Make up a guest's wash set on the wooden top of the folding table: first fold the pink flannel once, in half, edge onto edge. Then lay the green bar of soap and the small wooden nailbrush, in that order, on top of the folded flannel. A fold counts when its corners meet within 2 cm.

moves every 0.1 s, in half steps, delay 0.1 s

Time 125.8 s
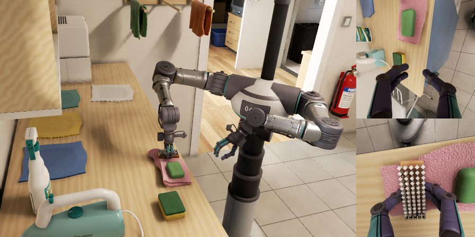C528 R502676511500600500527500404028t500478596i508517597m492516596e494613562 L547649475441579483576561522021t500517596i508484597m492484597e626620471

Ri500501500m500501500
Rt500499500i500501500m500501500
R500500500t500497500i500503500m500503500
Rt500493500i500509500m500509500
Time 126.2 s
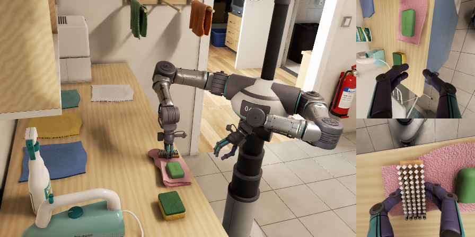C528 R502676511500600500527500404031t500476596i508518597m492518597e494613562 L547649475441579483576561522021t500517596i508484597m492484597e626620471

Rt500490500i500512500m500512500
Rt500490500i500512500m500513500
Rt500495500
hold
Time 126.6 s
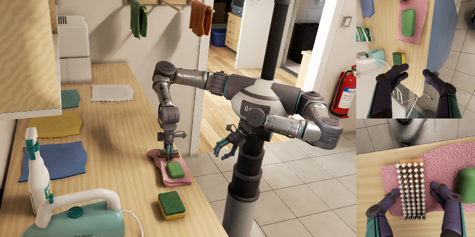C528 R502676511500600500527500404050t500467596i508529597m492529597e494613562 L547649475441579483576561522021t500517596i508484597m492484597e626620471

Rt500501500m500502500
Ri500501500
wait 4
R500494500
R500470500
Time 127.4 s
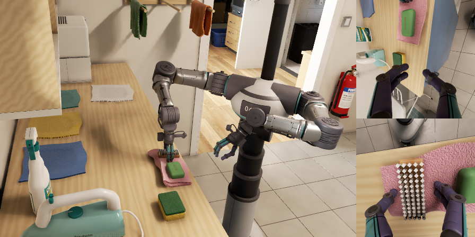C528 R502676511500600500527500404056t500466596i508533597m492533597e494613562 L547649475441579483576561522021t500517596i508484597m492484597e626620471

R502440502
R508416504
R518406508
R534408514e506472518
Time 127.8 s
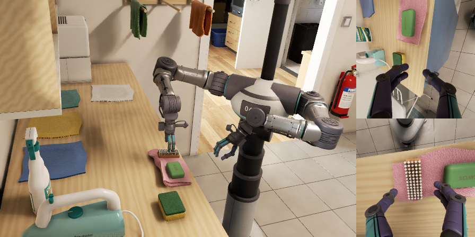C528 R503662511500600500527500404056t500466596i508533597m492533597e495609565 L547649475441579483576561522021t500517596i508484597m492484597e626620471

R546416518e506476514
R546434518
R538452514
R522476508
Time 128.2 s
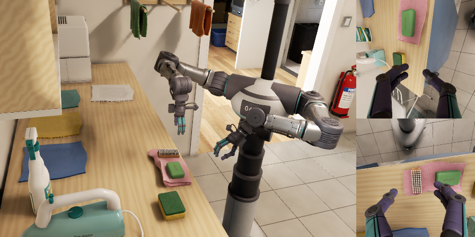C528 R512646515500600500527500404056t500466596i508533597m492533597e496603568 L547649475441579483576561522021t500517596i508484597m492484597e626620471

R506492502
hold
R500500500
hold
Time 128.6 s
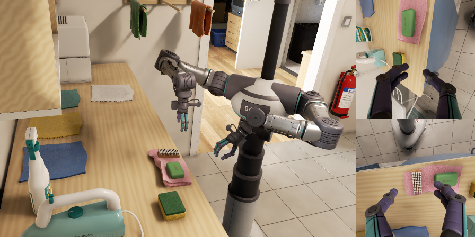C528 R514644515500600500527500404056t500466596i508533597m492533597e497602568 L547649475441579483576561522021t500517596i508484597m492484597e626620471

hold
hold
hold
hold
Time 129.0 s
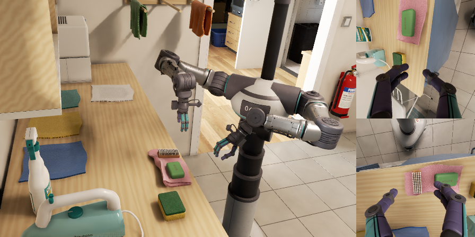C528 R514644515500600500527500404056t500466596i508533597m492533597e497602568 L547649475441579483576561522021t500517596i508484597m492484597e626620471

hold
hold
hold
hold
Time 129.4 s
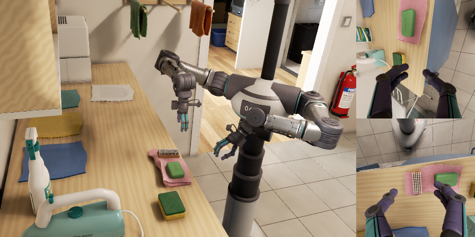C528 R514644515500600500527500404056t500466596i508533597m492533597e497602568 L547649475441579483576561522021t500517596i508484597m492484597e626620471

done
